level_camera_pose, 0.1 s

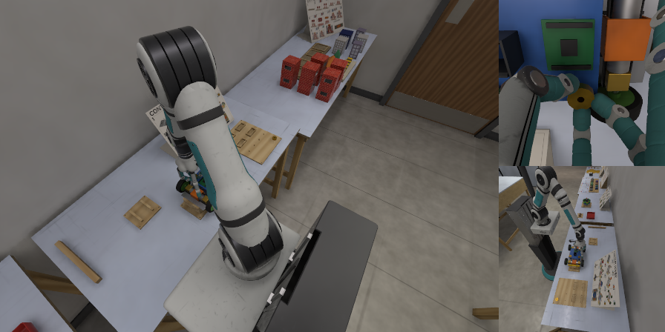R -237 768 501, 0 100 -3, -100 -1 -4, 19, tips 0 -18 146, 95 -30 143, 10 14 147, -11 15 147, -89 -29 145. Base. Camera 1735, 0 81 59, 100 0 0
R441692375500600497400499496019t500500500i500500500m500500500r500500500l500500500 B500500500

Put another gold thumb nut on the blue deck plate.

R441692375500600497400499496021t500499500i501499500m500501500r499500500
